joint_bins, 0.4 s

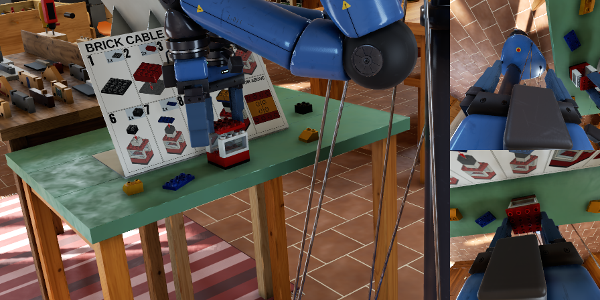R joints -39 2 104 0 -106 56, 364 15 88, 0 0 -100, -30 -96 0, 63. L joints 5 -29 142 0 -113 35, 244 230 154, 0 0 -100, 64 -77 0, 94. Torso joints 717. Base. Camera -399 967 460, 59 -73 -34, -80 -60 -10

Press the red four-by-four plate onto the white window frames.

127 126 124 128 134 129 144 128 128 128 128 128 128 255 128 128 128 128
